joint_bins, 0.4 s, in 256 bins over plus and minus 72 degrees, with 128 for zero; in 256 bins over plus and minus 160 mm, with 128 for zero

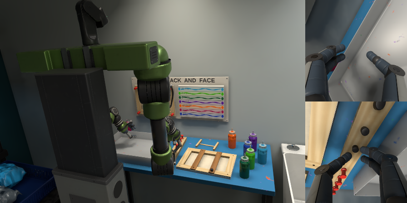R joints -20 3 105 -32 -91 -102, 513 -112 51, 12 17 -98, -50 86 9, 18, tips 0 -18 145, 12 17 147, -12 17 147. L joints 11 12 93 30 -102 5, 641 222 87, 72 -26 -64, -68 -44 -59, 46, tips 0 32 145, 12 -31 147, -12 -31 147. Torso joints 679. Base. Camera -713 -571 805, 87 40 -30, 39 -92 -10

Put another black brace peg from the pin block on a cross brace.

128 128 127 128 129 129 9 128 131 128 128 124 128 128 123 128 128 128 128 128 128 128 93 128 128 128 128 128 128 128 128 128 128 128 128 128
